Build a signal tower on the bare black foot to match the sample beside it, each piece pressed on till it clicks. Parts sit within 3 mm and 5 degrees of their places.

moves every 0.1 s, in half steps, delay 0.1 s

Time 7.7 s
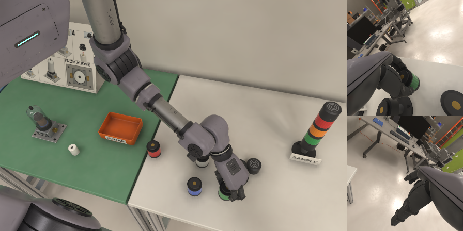C554 R551666242500600500576500435096t515488623i526605624m505606625r484606622l460602603e456586266 L527700328500600500446500584041t515481624i523426626m505426626r488459557l473461553e452618387

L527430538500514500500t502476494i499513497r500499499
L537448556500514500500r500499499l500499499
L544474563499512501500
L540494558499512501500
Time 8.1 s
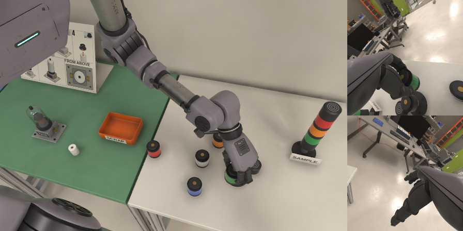C554 R551666242500600500576500435096t515488623i526605624m505606625r484606622l460602603e456586266 L534687337501600500455500589041t515482624i523426625m505426626r488457556l472460551e462612404

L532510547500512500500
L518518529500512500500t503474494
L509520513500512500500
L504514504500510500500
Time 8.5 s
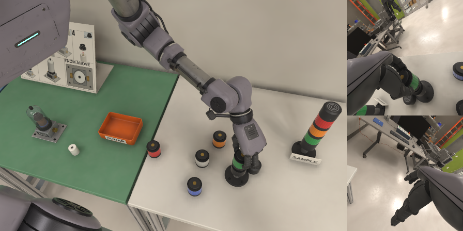C554 R551666242500600500576500435096t515488623i526605624m505606625r484606622l460602603e456586266 L539689346500600500463500593041t515482624i523426625m505426626r488457556l472460551e470609409

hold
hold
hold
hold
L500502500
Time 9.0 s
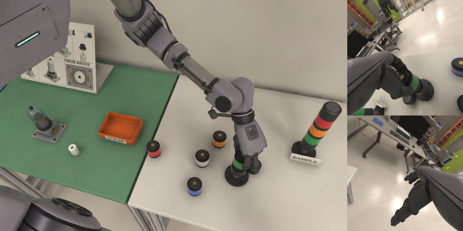C554 R551666242500600500576500435096t515488623i526605624m505606625r484606622l460602603e456586266 L540690347500600500466500594041t515482624i523426625m505426625r488457556l472460551e470609409

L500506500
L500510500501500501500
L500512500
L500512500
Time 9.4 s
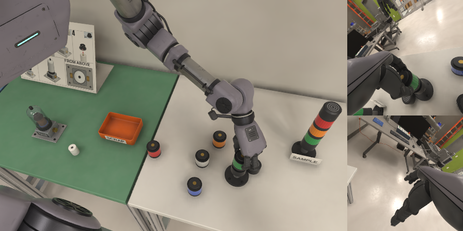C554 R551666242500600500576500435096t515488623i526605624m505606625r484606622l460602603e456586266 L540692347500600500466500594041t515482624i523426625m505426625r488457556l472460551e471610408

L499510501
L500510500
L500510500
L500510500
